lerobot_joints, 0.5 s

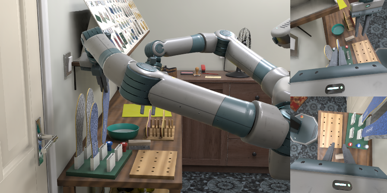R joints 121 39 -113 95 128 -69 -51, 624 -151 992, 0 38 -93, 99 13 5, 34. L joints 110 22 -89 67 123 -70 -38, 744 -8 1110, 16 -62 -77, -99 -14 -9, 3. Torso joints 561. Base. Camera 54 1469 1446, 33 -92 -22, -94 -34 -1
{"right_j1.pos": 120.7, "right_j2.pos": 39.1, "right_j3.pos": -112.7, "right_j4.pos": 94.6, "right_j5.pos": 128.1, "right_j6.pos": -69.4, "right_j7.pos": -51.4, "right_grip.pos": 26, "left_j1.pos": 110.1, "left_j2.pos": 21.7, "left_j3.pos": -88.8, "left_j4.pos": 66.9, "left_j5.pos": 123.0, "left_j6.pos": -69.9, "left_j7.pos": -37.6, "left_grip.pos": 3, "t1.pos": 560.8, "forward.pos": 0.0, "left.pos": 0.0, "turn_left.pos": 0.0}

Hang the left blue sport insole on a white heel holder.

{"right_j1.pos": 120.6, "right_j2.pos": 39.1, "right_j3.pos": -112.7, "right_j4.pos": 94.6, "right_j5.pos": 128.1, "right_j6.pos": -69.3, "right_j7.pos": -51.4, "right_grip.pos": 26, "left_j1.pos": 109.5, "left_j2.pos": 22.5, "left_j3.pos": -90.4, "left_j4.pos": 68.9, "left_j5.pos": 122.7, "left_j6.pos": -67.4, "left_j7.pos": -37.2, "left_grip.pos": 0, "t1.pos": 561.5, "forward.pos": 0.0, "left.pos": 0.0, "turn_left.pos": 0.0}
